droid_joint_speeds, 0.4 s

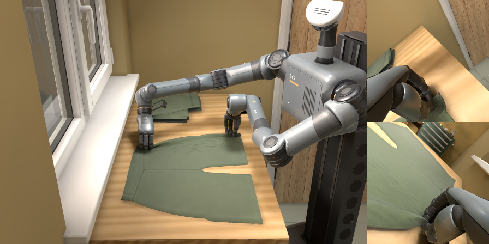R joints 46 50 -32 63 98 -75 -70, 656 -304 16, 5 4 -100, 25 97 5, 1, tips 18 41 121, 25 58 124, 6 59 124, -13 54 121. L joints 58 2 -79 103 56 -63 2, 263 -276 16, 1 4 -100, 27 96 4, 0, tips 17 -42 121, 24 -57 124, 6 -57 124, -13 -53 121. Torso joints 593. Base. Camera 981 1159 880, -28 -85 -45, -95 32 -2

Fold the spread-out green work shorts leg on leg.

[0.01, 0.02, -0.01, 0.08, -0.03, 0.00, 0.10, 1.00, 0.000, 0.002, 0.000, 0.000, -0.003, 0.001, 0.000, 0.000, 0.000, 0.000, -0.003, 0.001, 0.01, 0.06, 0.05, 0.10, 0.01, -0.04, 0.02, 1.00, 0.000, -0.004, -0.002, 0.000, 0.003, 0.001, 0.000, 0.000, 0.000, 0.000, 0.004, 0.000, 0.000, 0.000, 0.000, 0.000]
